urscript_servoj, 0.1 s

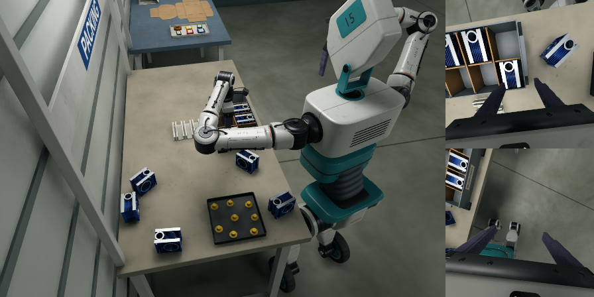R joints 150 41 -110 108 -43 97 -118, 330 -174 329, 0 0 -100, 0 -100 0, 128. L joints 86 71 -73 114 94 -102 118, 395 341 127, 0 0 -100, -97 26 0, 80. Torso joints 320. Base. Camera -564 810 1038, 65 -30 -70, -44 -90 -1
servoj([2.6099, 0.7124, -1.9239, 1.8900, -0.7423, 1.7007, -2.0512]) # right
rq_move(0) # right
servoj([1.4952, 1.2458, -1.2798, 1.9982, 1.6425, -1.7763, 2.0674]) # left
rq_move(96) # left
set_torso([0.320])
set_base([0.000, 0.000, 0.0000])

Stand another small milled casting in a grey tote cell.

servoj([2.6105, 0.7129, -1.9236, 1.8908, -0.7424, 1.7006, -2.0507]) # right
servoj([1.4825, 1.4389, -1.2483, 2.0840, 1.6796, -1.7774, 1.9569]) # left
set_base([0.000, 0.000, -0.0004])
